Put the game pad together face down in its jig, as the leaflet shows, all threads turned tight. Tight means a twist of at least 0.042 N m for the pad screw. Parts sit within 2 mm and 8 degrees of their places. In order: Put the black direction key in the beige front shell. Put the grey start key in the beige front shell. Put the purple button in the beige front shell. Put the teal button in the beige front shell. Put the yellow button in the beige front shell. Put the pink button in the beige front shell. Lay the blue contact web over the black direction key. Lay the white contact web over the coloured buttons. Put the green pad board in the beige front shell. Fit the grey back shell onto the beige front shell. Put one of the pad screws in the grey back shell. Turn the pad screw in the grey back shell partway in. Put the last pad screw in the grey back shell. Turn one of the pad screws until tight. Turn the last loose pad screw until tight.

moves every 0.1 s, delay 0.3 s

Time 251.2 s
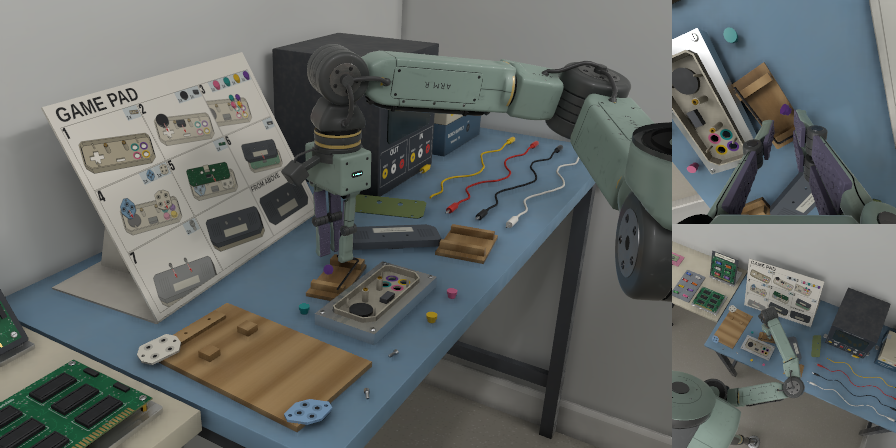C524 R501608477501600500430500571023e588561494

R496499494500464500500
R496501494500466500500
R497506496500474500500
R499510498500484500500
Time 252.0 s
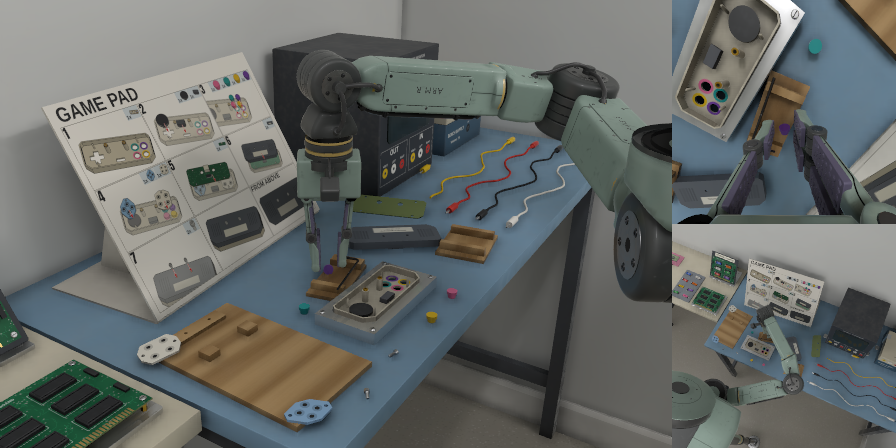C524 R499611473500600501400500495023e586562494

hold
hold
R500500500500500500489
hold
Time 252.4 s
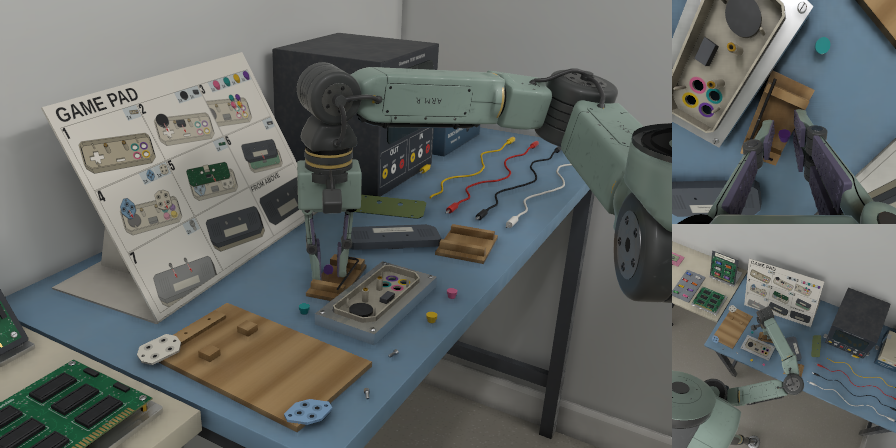C524 R499613473500600501400500494023e586563494

hold
hold
hold
hold
R500494500
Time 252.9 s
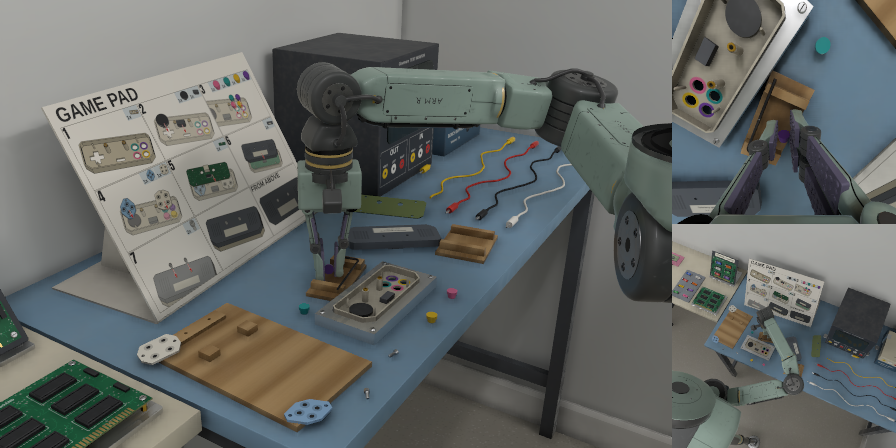C524 R499613473500600501400500494014e586563494

R500483500
R502474495498497499500
R505472488494493497500e499480497
R510478477489486493500e496477496
R515488466484479490500e492480496
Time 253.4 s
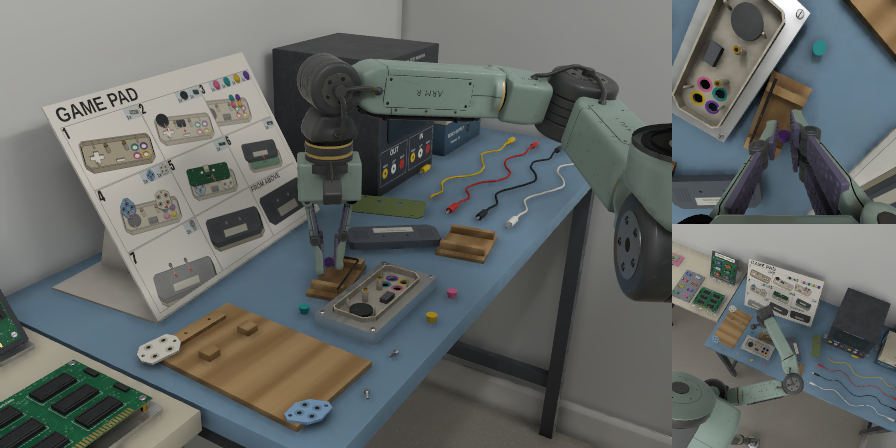C524 R499607473501600500400501493014e585560494

R518497458480475488500e488484496
R519500457478474488500e483492497
R519500457478474487500e479497498
R519500456478474487500e474502498
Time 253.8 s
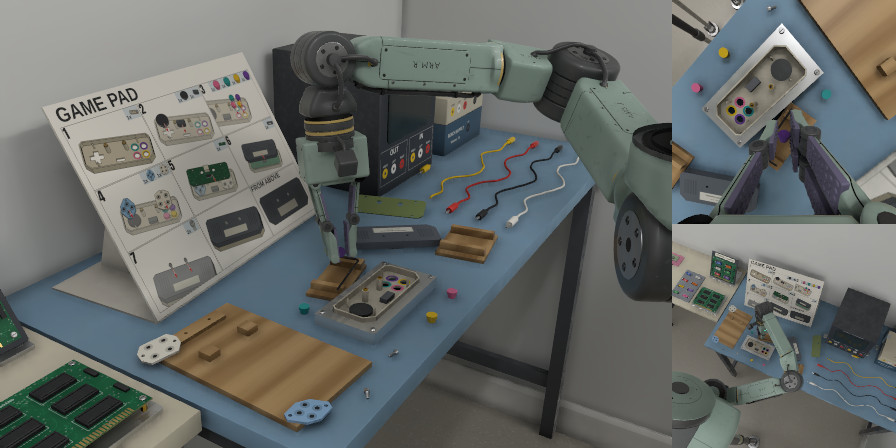C524 R505602460515597482406508466014e583552492

R518500456479474487500e471502497
R518501456479474488500e467506496
R514505464483479490500e471506496
R509513476488486493500e478503496
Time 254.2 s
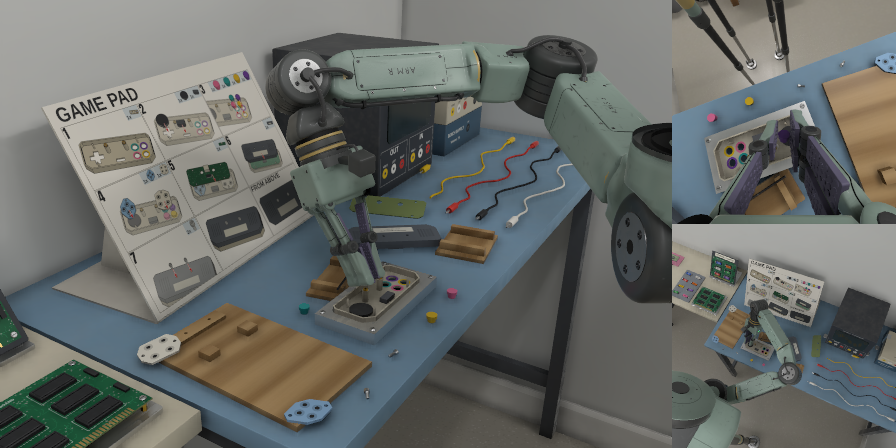C524 R512601442542583464427508432014e573551491

R505520487493492496500e486503497
R502523495e494507500
R499520501
R495512504
